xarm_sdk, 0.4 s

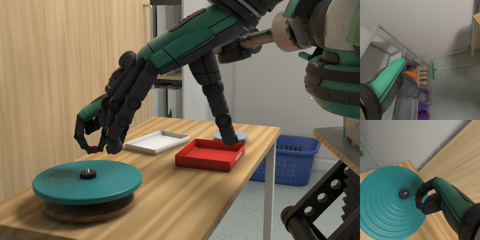R 575 -232 931, -1 -1 -100, 100 -2 -1, 10, tips 11 35 123, 24 59 125, 7 62 126, -10 43 56, -22 41 51. L 406 438 1149, 0 0 -100, -100 0 0, 96, tips 15 12 123, 21 -106 124, 4 -106 125, -13 -107 122, -28 -104 102. Base. Camera 423 933 1292, -5 -97 -25, -100 5 -1
right.set_servo_cartesian([575.2, -232.4, 931.1, -179.3, 0.5, 88.9])
right.set_gripper_position(88)
right.move_thumb(11.3, 35.5, 123.4)
right.move_index(24.1, 59.2, 124.7)
right.move_middle(6.6, 61.6, 125.9)
right.move_ring(-10.1, 43.0, 55.8)
right.move_little(-21.7, 41.4, 51.3)
left.set_servo_cartesian([406.0, 437.7, 1149.4, 180.0, -0.1, -90.0])
left.set_gripper_position(850)
left.move_thumb(15.0, 12.0, 123.1)
left.move_index(21.1, -105.7, 124.2)
left.move_middle(4.0, -106.2, 125.3)
left.move_ring(-12.6, -106.9, 121.5)
left.move_little(-28.1, -104.4, 102.2)
base.move(0.0, 0.0, 0.0)

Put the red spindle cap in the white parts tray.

right.set_servo_cartesian([533.4, -352.2, 923.8, -179.2, 0.1, 80.0])
right.set_gripper_position(0)
right.move_thumb(15.3, 48.2, 119.6)
right.move_index(22.3, 52.0, 122.7)
right.move_middle(6.3, 52.0, 122.6)
right.move_ring(-10.3, 43.3, 55.6)
right.move_little(-21.3, 41.4, 51.4)
left.set_servo_cartesian([405.6, 437.2, 1149.8, 180.0, -0.1, -90.0])
